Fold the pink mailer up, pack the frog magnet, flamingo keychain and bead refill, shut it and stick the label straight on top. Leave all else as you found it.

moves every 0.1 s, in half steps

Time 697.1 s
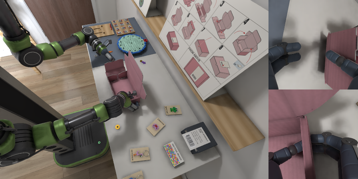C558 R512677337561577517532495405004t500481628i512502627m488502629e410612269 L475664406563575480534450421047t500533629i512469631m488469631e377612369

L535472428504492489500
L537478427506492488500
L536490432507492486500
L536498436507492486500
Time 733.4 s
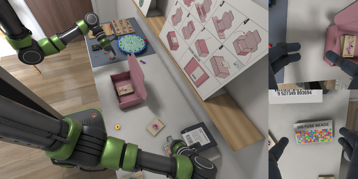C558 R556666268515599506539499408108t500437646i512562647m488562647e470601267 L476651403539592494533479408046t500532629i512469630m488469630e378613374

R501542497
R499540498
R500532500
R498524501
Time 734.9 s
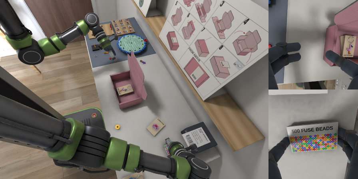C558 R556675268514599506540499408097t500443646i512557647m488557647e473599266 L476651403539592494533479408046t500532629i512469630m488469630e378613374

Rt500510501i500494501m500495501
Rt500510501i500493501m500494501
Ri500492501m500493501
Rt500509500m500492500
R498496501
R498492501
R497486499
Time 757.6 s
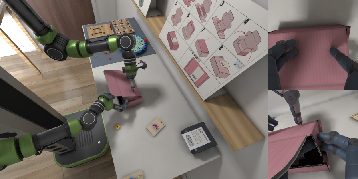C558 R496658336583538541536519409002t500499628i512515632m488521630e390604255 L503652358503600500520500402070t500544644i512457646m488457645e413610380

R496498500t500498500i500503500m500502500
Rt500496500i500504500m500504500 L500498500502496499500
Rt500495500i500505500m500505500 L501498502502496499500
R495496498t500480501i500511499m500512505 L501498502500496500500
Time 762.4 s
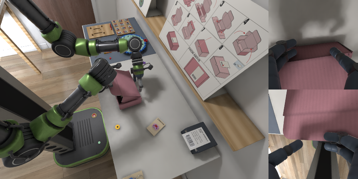C558 R470638354497597525536524410040t500471629i512528630m488529631e416613269 L514664363507598483521482404070t500544644i512457646m488457645e420608383

R508514503500500500500i500501501 L490512498
R508514503505500491500 L492502497
R508514503507500481500
R505514502510500473500 L492500497
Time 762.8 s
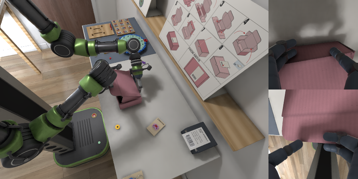C558 R470640354500597526536524410038t500471629i512526629m488527630e414613268 L513666362509598480521479405070t500544644i512457646m488457645e419608383

R505514502511500468500i500504502
R508514503515498466500
R511514504515498466500i500505503m500503502
R514514507516498464500i500506503m500504503
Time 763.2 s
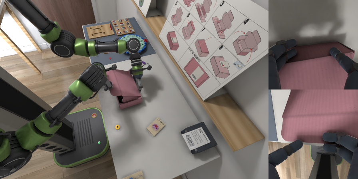C558 R471642354518593532540523411037t500471629i512525629m488525629e408611261 L514666363509598480522479405070t500544644i512457646m488457645e419608383

R515514508515498462500
R518514509517498461500i500507504m500505504
R520514510517496461500i500507504m500505504
R522516509519496460500i500508505m500505503 L490500498
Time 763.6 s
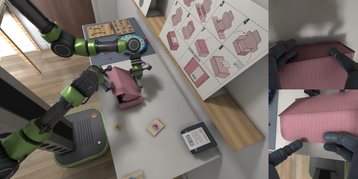C558 R473643355538584539545520413039t500471629i512526629m488528631e404608253 L514666362509598480522479405070t500544644i512457646m488457645e419608383

R519516508518496458500m500504502 L495500498t500500501m500501500
R521514508518498458500i500507504
R521514508516498459500m500501500 L496500497
R524514509515500462500
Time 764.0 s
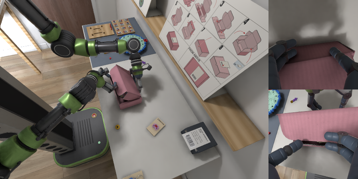C558 R477646357556568547550517415042t500471629i512529632m488531633e401606248 L514666362509598480522479405070t500544645i512457646m488457645e419608383

R524512509512500465500m500499499
R523512507510500471500m500498498
R519510507509500478500i500504501m500498498 Lt500501499
Rm500498499
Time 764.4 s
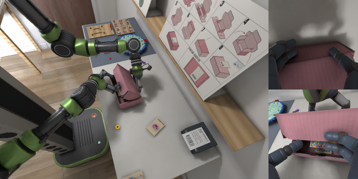C558 R481647358567554551553513416041t500471629i512529632m488529631e401606247 L514666362509598480522478405070t500544645i512457646m488457645e419608383

R505504502504500494500
R503500501
hold
Ri500504501
L496498500503500501500
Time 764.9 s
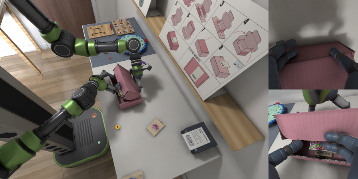C558 R482648358569551551553513416040t500471629i512529631m488528631e401606247 L514666362509598480522479405070t500544644i512457646m488457645e419608383

L495488498512500503500
Ri500503501 L494476496523500507500
L490464494530502508500
Ri500503502 L487456491532502507500
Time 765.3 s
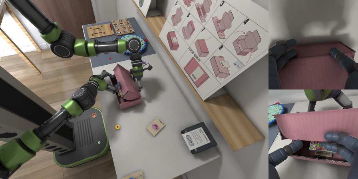C558 R482648358569551551553513416040t500471629i512528630m488528631e401606247 L513663362506599490522489403070t500544644i512457646m488457645e420608382

L481456489524502504500m500499500
L474460488512500503500
L473466489
R498502501 L472470491t500500501
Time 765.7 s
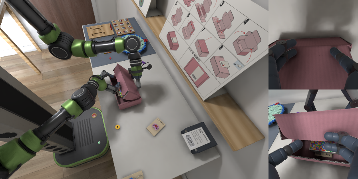C558 R482648358569551552553513416040t500471629i512529631m488528631e401606247 L510656361504600501522500403070t500544644i512457646m488457645e418609380

R488514499499500503500 L476482491
R480528494498500505500 L479492492
R474534492497498508500 L483500492m500501500
R477534493495498513500i500502501 L484504494
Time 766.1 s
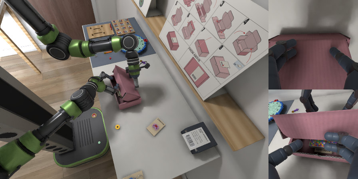C558 R480651357567554551553513416040t500471629i512529631m488528631e402606246 L507654360504600501523500403070t500544645i512457646m488456645e415610380

R481530493494500516500 L485506496
R485530496494500516500 L485506496
R488528497495500513500 L487506495t500500499
R490526498495500513500i500502501 L487506495
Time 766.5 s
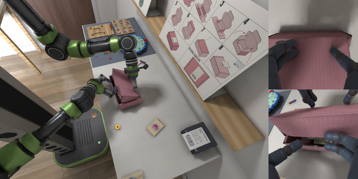C558 R477657356562561549552515416040t500471629i512529631m488528631e402606246 L505654359504600501522500403070t500544645i512457646m488457645e413610380

R492524497495500513500 L488508494
R493522499497498512500 L489510496
R493518499496498511500i500501501 L489510496
R493516499496500511500 L490510498
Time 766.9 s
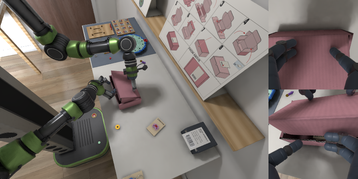C558 R475661355558566548551517415040t500471629i512529631m488528631e402606247 L504655359504600501522500402070t500544644i512457646m488456645e412610380

R493514499495500509500 L488510497
R496514500 Lm500502501
R496508502 Lt500500501
R498502501501500502500 L493506499
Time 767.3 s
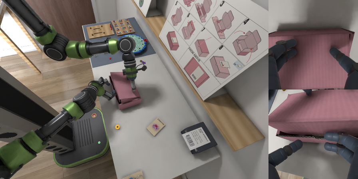C558 R474664355555570546550517415040t500471629i512529631m488528631e402606247 L503656358504600501522500402070t500544644i512457646m488456645e412611380

hold
Ri500500501
Lt500501500m500503500
L493506499
R499498503500498500500 L492510497
L488514494500500500500
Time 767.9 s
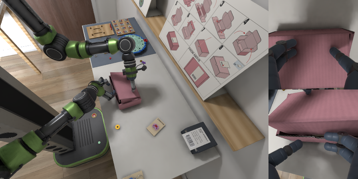C558 R474664355555570546549518415040t500471629i512528631m488528631e402606247 L503656358504600501522500402070t500544644i512457646m488456645e411611380

R496498502 L486518493
R493496499 L486520493t500501500
R488492497 L485520496499500503500
R481488493i500499500 L485522496m500504501
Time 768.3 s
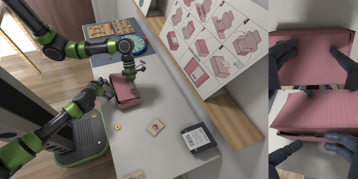C558 R473664355554570546550518415040t500471629i512529632m488528631e402606247 L502657358504600501521500402070t500544644i512457646m488456645e410611380

R473480490i500499499 L488524497
R468474489i500498498 L488524497t500501500m500504501
R466466489 L492518497
R468464489 L492512497
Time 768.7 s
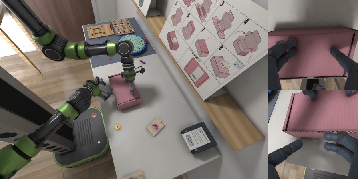C558 R468660353554570547550518415040t500471629i512527630m488528631e401604242 L501660357504600501521501402071t500545644i512457645m488457645e410611380

R479472492i500501500 L490512498t500499500
hold
L493512499
hold
hold
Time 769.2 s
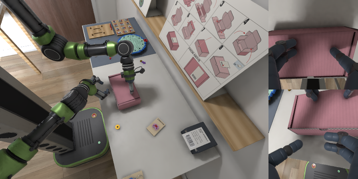C558 R466656352554570547550518415040t500471629i512528630m488528631e401603238 L501660357504600502521501402070t500544644i512457645m488457645e409611379

R516496486493498494500t500505500i500492500m500495500 L493508499t500491489i500509489m500509489
R535494470484494490500i500490500 L493504499t500488485i500512485m500512485
R558490450476490482500t500505500i500495500m500495500 L496496500t500488487i500511487m500511487
R570490438470486479500t500505500i500495500m500495500 L498484501t500492495i500505496m500505496
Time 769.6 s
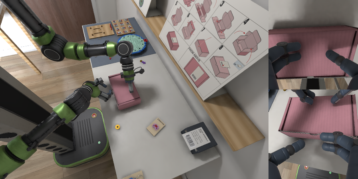C558 R473655346557570542554506416029t500476629i512521630m488523631e397603241 L500660357503600501521500402045t500532631i512469632m488470631e409611380

R578488430467484476500t500505500m500495500 L498482501t500496498i500502499m500502499
R582488426467484476500t500501500i500499500m500499500 L498480501t500499499i500504499m500504499
R584488425467484476500t500505497i500496498m500496498 L500480500t500497499i500502499
R583490423467484476500t500502499i500499499m500498499 L500478500t500498499i500502499m500502499
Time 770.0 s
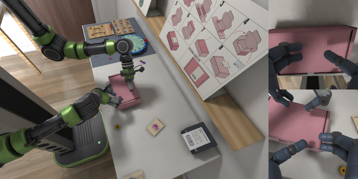C558 R487653333563569535562482424021t500481628i512518630m488519630e390604254 L500657357503600501522500402039t500529630i512472631m488473631e409611380

R583488423467484476500t500506497i500496498m500495498 L498474501t500492497i500505498m500504498
R585488422465484477500t500508497i500494498m500494498 L497474504501500497500t500499500i500501500m500501500
R585488422466484474500t500500501i500500501m500500501 L494474512502502495500i500501500
R585490422466482474500t500496503i500503502 L493476519501502493500m500499501
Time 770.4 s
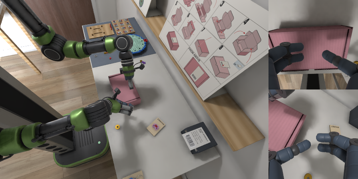C558 R501652321569566529565461434011t500487626i512514628m488515629e392607265 L500653358505600501521500402034t500526629i512474630m488475630e409611380

R583490423467482476500 L493480523501502493500
R583490423467482476500 L494482525501502493500
R583490423467484476500 L492484526502502495500
R583492423467484473500 L493484528502500495500
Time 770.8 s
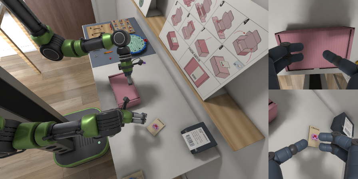C558 R517650306576560524563438454020t500481629i512518630m488518630e399610273 L499649363509600502520500402035t500527629i512474630m488474631e406612380

R583492423467482473500 L493486528502500495500
R581494424469482472500 L494488525502500495500
R580496427471480472500 L493490523502502495500
R579498429471480472500 L494490520502502495500
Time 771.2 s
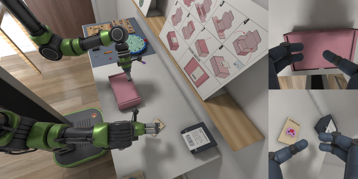C558 R532649293583551524556421474020t500481629i512518630m488518630e409612277 L499647367512599503520500402035t500527629i512474630m488474631e405612381

R578500432471480472500 L494490520
R578504435471482472500 L495492518500500496500
R576508440473482471500 L495492518500500496500
R577510448473480471500 L494494516
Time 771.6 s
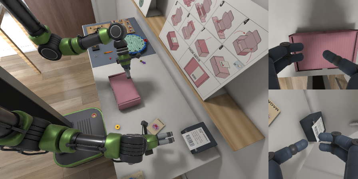C558 R546650282588540527543410494020t500481629i512518630m488518630e418613277 L498646370515599503519500402035t500527629i512474630m488474631e403612382

R578514459475480470500 L493492514501500497500
R578518468477482471500 L495494513501500497500
R568526485485488474500 L497494512
R555526500494494478500 L496494511501500497500
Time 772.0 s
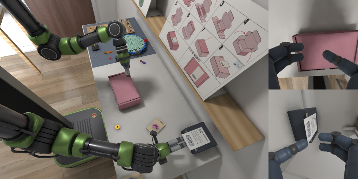C558 R560653277590529532527404509020t500481629i512518630m488518630e428613276 L498645372516599503519500402035t500527629i512474630m488474631e402612382

R531520510500500487500 L497496508
R512508507
hold
hold
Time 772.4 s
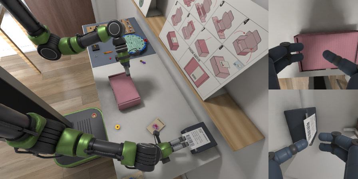C558 R563655278592525532523403508020t500481629i512518630m488518630e431613275 L498645373517598503519500402035t500527629i512474630m488474631e402613382

hold
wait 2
R501496502
hold
hold
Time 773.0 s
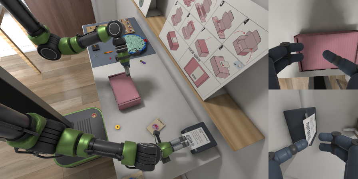C558 R563655278592525532523403508020t500481629i512518630m488518630e431613275 L498645373517599503519500402035t500527629i512474630m488474631e402613382

hold
R512514501503498492500
R526528503506500484500
R536536505508500479500
R535532508508500481500
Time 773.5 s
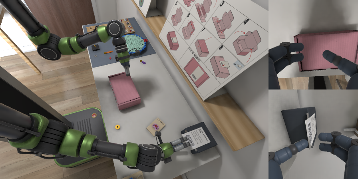C558 R567659278593517533516401506020t500481629i512518630m488518630e435613275 L498645373517598503519500402035t500527629i512474630m488474631e402613382

R530520508505500487500
R524510509
R519500508
R512498507
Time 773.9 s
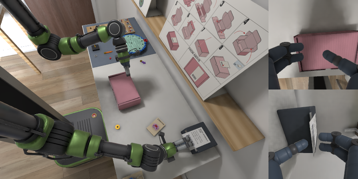C558 R572661280594511533510401504020t500481629i512518630m488518630e440612274 L498645373517599503519500402035t500527629i512474630m488474631e402613382

hold
hold
hold
hold
Rt500505500i500495500m500495500
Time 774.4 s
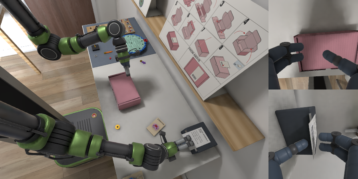C558 R573661280594511533510401504020t500481629i512518630m488518630e441612274 L498645373517599503519500402035t500527629i512474630m488474631e402613382

hold
Rt500505500i500495500m500495500
Rt500505500i500495500m500495500
Rt500505500i500495500m500495500
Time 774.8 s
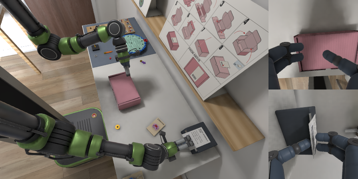C558 R573661280594511533510401504007t500488629i512512631m488512631e441612274 L498645373517599503519500402035t500527629i512474630m488474631e402613382

Rt500505500i500495500m500495500
Rt500505500i500495500m500495500
Rt500505500i500495500m500495500
Rt500501500i500499500m500499500
